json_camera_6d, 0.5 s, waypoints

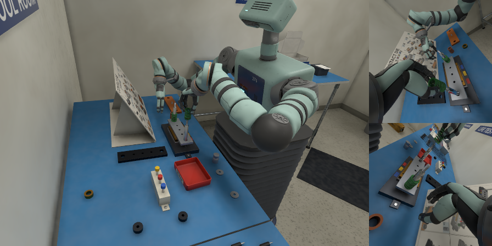R -114 -72 1074, -8 84 53, 2 53 -85, 38, tips 13 14 104, 18 65 106, 3 64 106. L 16 -52 868, -7 84 54, 70 42 -57, 18, tips 12 -23 104, 18 -55 105, 3 -54 105. Base. Camera 619, 7 -84 -53
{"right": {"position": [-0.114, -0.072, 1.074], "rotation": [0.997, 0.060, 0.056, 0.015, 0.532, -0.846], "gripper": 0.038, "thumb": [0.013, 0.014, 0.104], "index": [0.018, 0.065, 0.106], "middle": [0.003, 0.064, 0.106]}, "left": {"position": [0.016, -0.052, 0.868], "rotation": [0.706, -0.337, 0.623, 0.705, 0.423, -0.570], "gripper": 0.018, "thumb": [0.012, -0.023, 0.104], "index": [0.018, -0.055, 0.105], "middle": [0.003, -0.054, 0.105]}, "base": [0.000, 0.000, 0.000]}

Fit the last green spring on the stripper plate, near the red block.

{"right": {"position": [-0.114, -0.072, 1.075], "rotation": [0.997, 0.060, 0.056, 0.015, 0.532, -0.847], "gripper": 0.038, "thumb": [0.013, 0.014, 0.105], "index": [0.018, 0.065, 0.105], "middle": [0.003, 0.065, 0.105]}, "left": {"position": [0.012, -0.009, 0.895], "rotation": [0.705, -0.327, 0.629, 0.704, 0.433, -0.563], "gripper": 0.003, "thumb": [0.014, -0.043, 0.098], "index": [0.017, -0.041, 0.101], "middle": [0.003, -0.048, 0.103]}, "base": [0.000, 0.000, 0.000]}
